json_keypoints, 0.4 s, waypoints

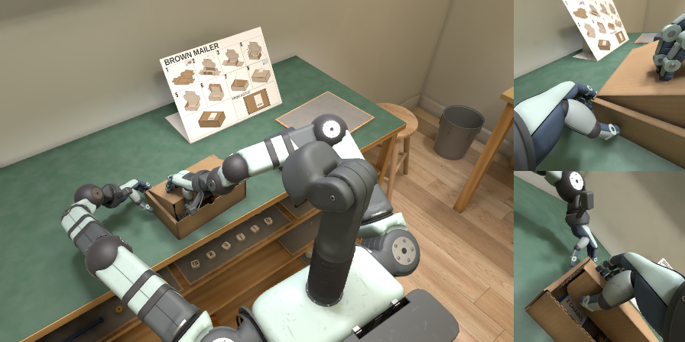R 547 82 911, 25 18 -95, 92 27 29, 54, tips 13 6 105, 18 73 105, 4 73 105, -10 72 102. L 638 135 846, -32 -57 -76, -87 49 0, 51, tips 13 -7 105, 17 -69 106, 4 -71 105, -10 -72 102. Base. Camera -204 327 1753, 60 -40 -70, -55 -84 1
{"right": {"points": [516.4, 60.1, 1024.7, 512.8, 71.5, 899.7, 580.6, 91.6, 921.4], "thumb": [13.0, 6.4, 104.6], "index": [17.7, 72.5, 105.4], "middle": [3.6, 73.3, 104.6], "ring": [-10.2, 71.8, 102.3]}, "left": {"points": [676.7, 202.8, 936.7, 607.4, 152.2, 845.7, 669.4, 117.6, 845.4], "thumb": [12.7, -6.8, 105.0], "index": [17.3, -69.4, 105.7], "middle": [3.6, -71.5, 105.2], "ring": [-10.4, -72.3, 101.6]}, "base": [0.0, 0.0, 0.000]}

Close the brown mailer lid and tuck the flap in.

{"right": {"points": [512.2, 59.9, 1015.0, 514.3, 73.0, 892.0, 569.7, 89.4, 909.4], "thumb": [13.0, 12.5, 104.5], "index": [17.7, 69.6, 105.5], "middle": [3.6, 72.2, 104.8], "ring": [-10.2, 68.8, 102.3]}, "left": {"points": [676.5, 202.3, 936.2, 607.4, 151.7, 845.1, 668.3, 117.4, 844.8], "thumb": [12.9, -6.9, 105.0], "index": [18.5, -68.1, 105.7], "middle": [3.5, -71.9, 105.3], "ring": [-10.4, -72.5, 101.6]}}
